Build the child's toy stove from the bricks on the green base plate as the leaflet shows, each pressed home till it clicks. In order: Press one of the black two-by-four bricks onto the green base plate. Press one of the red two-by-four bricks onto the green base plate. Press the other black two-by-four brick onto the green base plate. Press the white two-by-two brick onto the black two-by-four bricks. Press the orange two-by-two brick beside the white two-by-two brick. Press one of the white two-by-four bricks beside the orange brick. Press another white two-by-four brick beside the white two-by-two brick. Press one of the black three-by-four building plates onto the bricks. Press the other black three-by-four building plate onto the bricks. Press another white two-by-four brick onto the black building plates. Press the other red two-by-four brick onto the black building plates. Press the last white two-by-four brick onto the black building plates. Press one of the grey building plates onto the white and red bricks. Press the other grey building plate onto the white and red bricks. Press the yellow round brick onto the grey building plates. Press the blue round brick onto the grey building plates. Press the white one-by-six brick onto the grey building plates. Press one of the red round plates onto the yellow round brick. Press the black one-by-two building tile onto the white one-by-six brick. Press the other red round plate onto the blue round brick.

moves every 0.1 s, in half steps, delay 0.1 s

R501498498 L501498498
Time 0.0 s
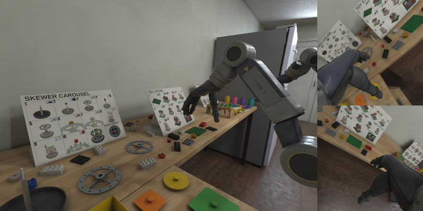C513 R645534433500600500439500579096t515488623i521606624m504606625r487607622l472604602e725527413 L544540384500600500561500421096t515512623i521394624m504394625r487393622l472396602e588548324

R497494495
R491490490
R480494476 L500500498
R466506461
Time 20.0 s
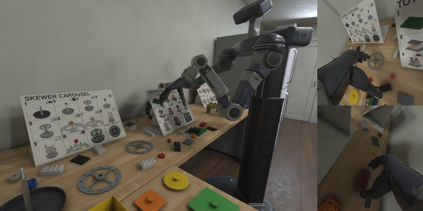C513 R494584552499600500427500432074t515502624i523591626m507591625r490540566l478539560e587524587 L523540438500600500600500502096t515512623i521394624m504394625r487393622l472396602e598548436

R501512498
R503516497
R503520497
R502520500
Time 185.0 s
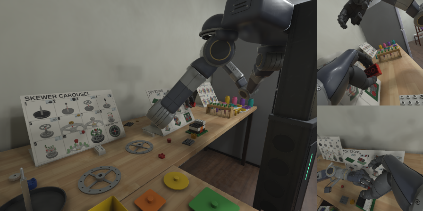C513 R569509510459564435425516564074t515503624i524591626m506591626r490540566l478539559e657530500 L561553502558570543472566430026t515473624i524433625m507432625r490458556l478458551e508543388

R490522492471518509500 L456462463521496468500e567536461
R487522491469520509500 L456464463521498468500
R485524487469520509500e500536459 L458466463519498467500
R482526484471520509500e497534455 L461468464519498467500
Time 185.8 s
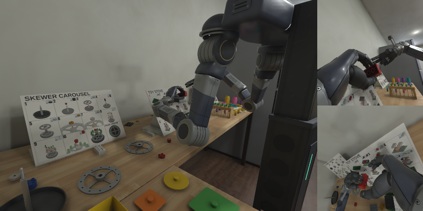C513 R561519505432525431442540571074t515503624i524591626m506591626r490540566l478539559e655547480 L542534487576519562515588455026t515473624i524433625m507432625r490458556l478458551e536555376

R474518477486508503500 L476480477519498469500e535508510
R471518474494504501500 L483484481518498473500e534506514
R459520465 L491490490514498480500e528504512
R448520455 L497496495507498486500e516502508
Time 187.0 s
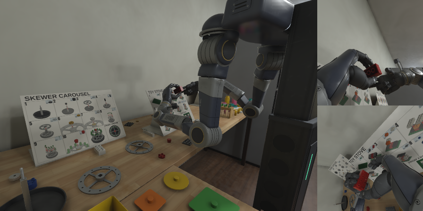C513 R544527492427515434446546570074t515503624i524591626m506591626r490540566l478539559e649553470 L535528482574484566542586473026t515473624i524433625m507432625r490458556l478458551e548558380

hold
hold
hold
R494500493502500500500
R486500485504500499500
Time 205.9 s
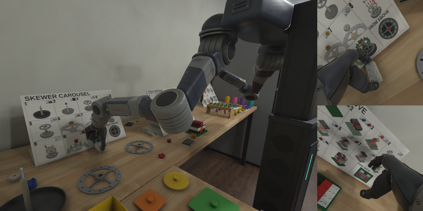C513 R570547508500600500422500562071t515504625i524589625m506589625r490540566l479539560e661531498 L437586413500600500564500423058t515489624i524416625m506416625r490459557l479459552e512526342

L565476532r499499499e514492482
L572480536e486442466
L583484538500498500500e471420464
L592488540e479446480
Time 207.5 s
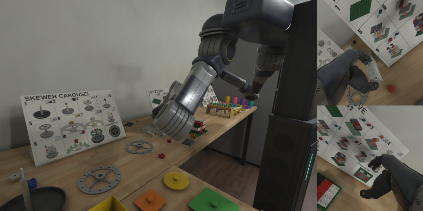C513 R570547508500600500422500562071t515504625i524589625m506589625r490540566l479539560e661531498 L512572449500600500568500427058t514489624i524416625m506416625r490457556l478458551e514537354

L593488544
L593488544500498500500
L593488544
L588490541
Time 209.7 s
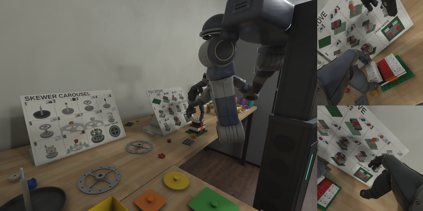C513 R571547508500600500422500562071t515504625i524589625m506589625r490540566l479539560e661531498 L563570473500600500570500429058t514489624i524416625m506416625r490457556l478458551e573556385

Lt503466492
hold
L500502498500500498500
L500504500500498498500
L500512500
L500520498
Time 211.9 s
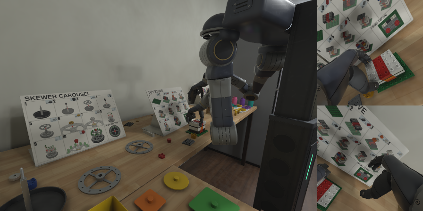C513 R571547508500600500422499562071t515504625i524589625m506589625r490540566l479539560e661531498 L563579474501600501571500430058t514489624i524417625m506417625r490457556l478458551e566557384

hold
L500508498
L500502498500500500500t502473496i499513499m500513498
L500502498t500491500i500504500m500505500
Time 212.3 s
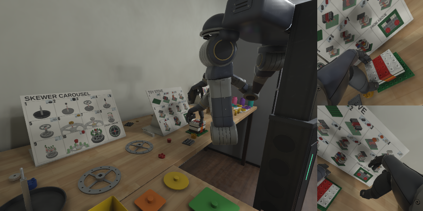C513 R571547508500600500422500562071t515504625i524589625m506589625r490540566l479539560e661531498 L563579474501600500571499430058t514489624i524417625m507417625r490457556l478458551e566557384

Lt500501500i500499500m500499500
L501502498t500502500i500498500m500498500
L501502498t500502500i500496500m500497500
Lt500503500i500496500m500496500
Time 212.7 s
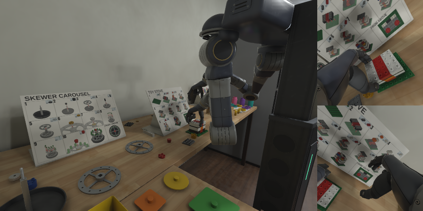C513 R571547508500600500422500562071t515504625i524589625m506589625r490540566l479539560e661531498 L563579474501600501571500430063t514492624i524415625m507415625r490457556l478458551e565557383

Lt501506500i500494500m500493500r500500503l501502503
Lt501504500i500498500m500496500r500501503l500501503
Lm500499500r500502507l501502506
Lt500499500r500501503l500501504
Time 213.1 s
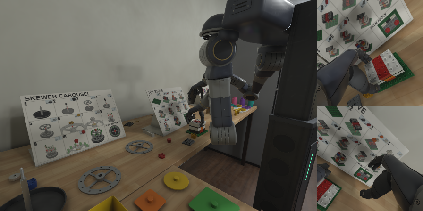C513 R571547508500600500422500562071t515504625i524589625m506589625r490540566l479539560e661531498 L563579474501600501571499430073t515497624i524410625m507409625r490458559l478460554e565557383

Ll500500503
Lr500500502l500500502
Lr500500503
Lr500500502l501501502
Lr500500502
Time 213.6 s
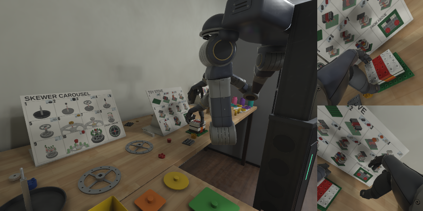C513 R571547508500600500422500562071t515504625i524589625m506589625r490540566l479539560e661531498 L563579474501600501571500430071t515496624i524411625m507410625r490459563l478460558e565557383

Lr500500502
Rt500499500i499502501m500495499
Rt500494500i496508500m499478491 Lr500501501
Rt500488499i494513499m499459469
Rt500486499i494513498m500462455
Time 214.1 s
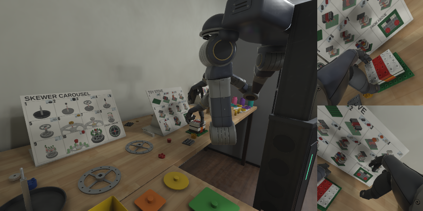C513 R571547508500600500422500562069t515500625i522595626m505575620r490540566l479539560e661531498 L563579474501600501571500430071t515496624i524411625m507410625r490460566l479461560e565557383

Rt500489498i495508498m501478461
Ri498503499
Ri498501500m501499492
hold
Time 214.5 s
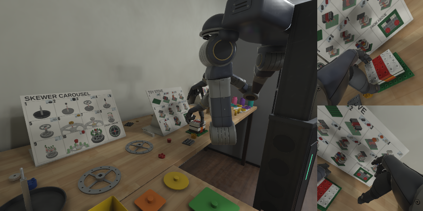C513 R571547508500600500422500562072t515488623i516605624m506543576r490540566l479539560e661531498 L563579474501600501571500430071t515496624i524411625m507410625r490460566l479461560e565557383

Rm500500499
hold
hold
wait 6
L500484498
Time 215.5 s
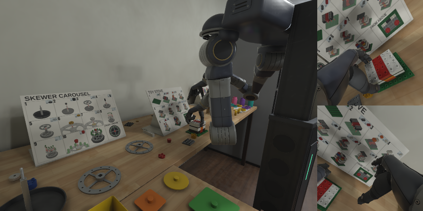C513 R571547508500600500422500562072t515487623i515604624m506543574r490540566l479539560e661531498 L563579474501600501571500430071t515496624i524411625m507410625r490460566l479461560e565557383

L497470497
L489468490
L475472483500498500500
L452478470500494500500e446508497
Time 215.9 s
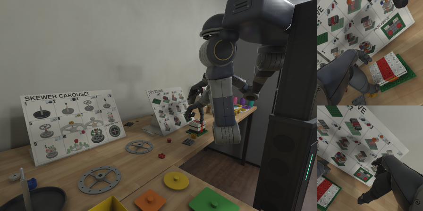C513 R571547508500600500422499562072t515487623i515604624m506543574r490540566l479539560e661531498 L562573473501600501571500430071t515496624i524411625m507410625r490460566l479461560e569557384

Rt500510502i500496501 L433484461500492500500
R495500487t500516501i500488501 L417486456500488500500e347500496
R490502476t500517498i500488501 L411490454500486500500e349484487
R485514456t500513492i500492499 L406492453498482500500
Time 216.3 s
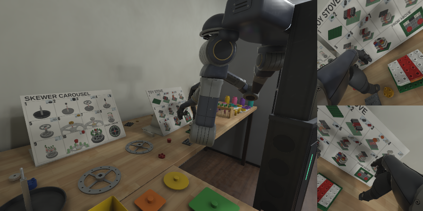C513 R570547507500600500422500562055t515499624i515595626m506543574r490540566l479539560e661531498 L546570465501600501576500435071t515496624i524411625m507410625r490460566l479461560e546558383

R480528435t501513484i500491489 L407488456498476500500
R477540421t501510486i500489485e468522487 L408480467500472500500
R473546414t500505492i501490484e463524484 L406476477500468500500
R471548414t500504496i501497492e458526479 L405476490498468500500
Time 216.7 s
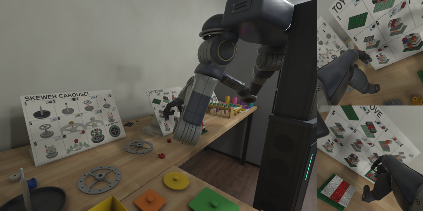C513 R565554492500600501422499562032t516515609i515580614m506543574r490540566l479539560e656535496 L525566457501600501587500451071t515496624i524411625m507410625r490460566l479461560e530554377

R472548416t500503498i501497496 L407480498496472501500
R472550416t499500500i500499500 L407486508499478502500e458488529
R471550412t500505499i501493498m500500498r500501498l500501498 L405492515500484502500e439478519
R470550410500500498500t500501499i500499499m500501500r500501500l500501500 L419504515500490502500
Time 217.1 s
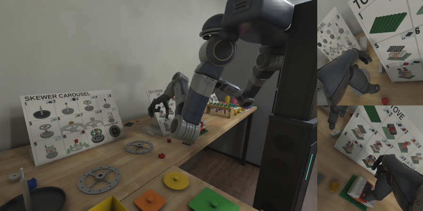C513 R558565473500600500422500562028t516517607i516577608m506543574r490540566l479539560e647541491 L503563458501600500595499469071t515496624i524411625m507410625r490460566l479461560e528554382

R470550410t500501499i500499499m500500501 L439514513
R473550412t500499500m500500501r500500501l500500501 L463522509
R475550411e452516464 L484524504
R475550420e455512468 L498516500
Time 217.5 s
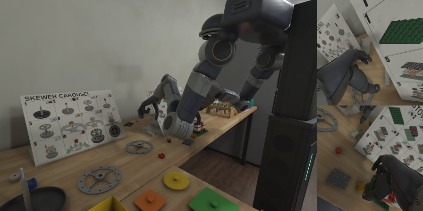C513 R552577454501600500422501563026t516519606i516575607m506544574r490541566l479540560e635546482 L491567460501600500596499472071t515496624i524411625m507410625r490460566l479461560e522551383

R477550431e463510468 L502506500
R486544452e478508477
R493532473 L502498500
R498518490
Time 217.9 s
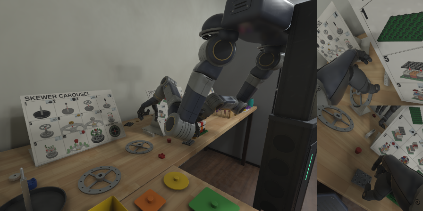C513 R547587440501600501422500562026t516519606i516575607m506544574r490541566l479540560e627549475 L491568460500600500596500472071t515496624i524411625m507410625r490460566l479461560e524552383

R501506498
hold
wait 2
R502498500500498500500
L504498501
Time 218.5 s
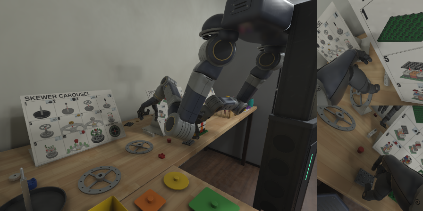C513 R547589440501600500422500562026t516519606i516575607m506544574r490541566l479540560e626549474 L491568460500600500596500472071t515496624i524411625m507410625r490460566l479461560e524552383

hold
L504498499
hold
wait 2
R504506499
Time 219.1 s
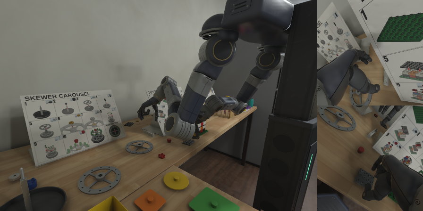C513 R547589440501600500421500562026t516519606i516575607m506544574r490541566l479540560e627549475 L491568460500600500596500472071t515496624i524411625m507410625r490460566l479461560e524552383

R504512501499502502500
R504518501
R502520501
R502518500
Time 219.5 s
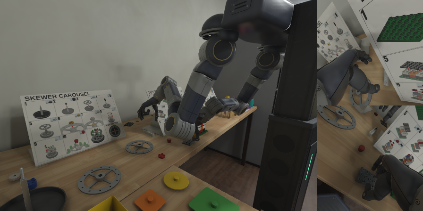C513 R547592440500600499422500562026t516519606i516575607m506544574r490541566l479540560e628550474 L491568460500600500596500472071t515496624i524411625m507410625r490460566l479461560e524552383

R502514500
R502508500
R502504500
hold
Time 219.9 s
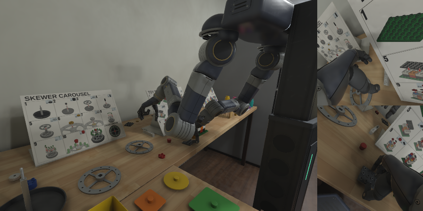C513 R547595440500600500422500562026t516519606i516575607m506544574r490541566l479540560e629550473 L491568460500600500596500472071t515496624i524411625m507410625r490460566l479461560e524552383

hold
Rt500504500i500496501
Rt501505500
Ri501495500
Rt500500499i500498499
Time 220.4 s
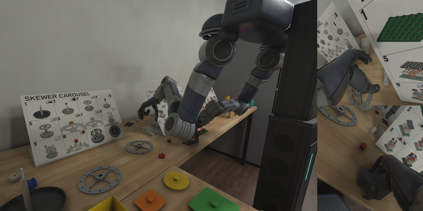C513 R547595440500600500422500562023t516521607i516573608m506544574r490541566l479540560e629550473 L491568460500600500596500472071t515496624i524411625m507410625r490460566l479461560e524552383

Rt500502499i501495498m500500498r500500498l500500499
Rt500506498i501493497m500500497r500500497l500500497
Rt500502500i500497500m500500501r499500500l500499500
Rt500501500i500499500m500500501r500500501
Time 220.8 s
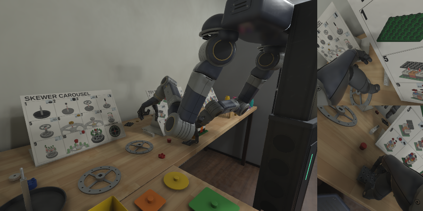C513 R547595440500600500422500562020t516522606i517570607m506544573r490541565l479540559e629550473 L491568460500600500596500472071t515496624i524411625m507410625r490460566l479461560e524552383

Rt501504499i501496499m500500499r500500499l501500500
Rt501507498i501493498m500500497r500500497l501501497
Rm500500497
Rt500508497i501491497m500500497r500500497
Rm500500497r500500497l500500498
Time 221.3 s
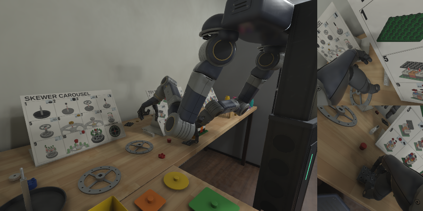C513 R547595440500600500422500562020t517523607i517570608m506544571r490540563l479540556e629550473 L491568460500600500596500472071t515496624i524411625m507410625r490460566l479461560e524552383

Rm500500497l500500498
Rm500500497r500500497l500500498
Rm500500497l500501498
R502492500m500500497r500501497l500501498
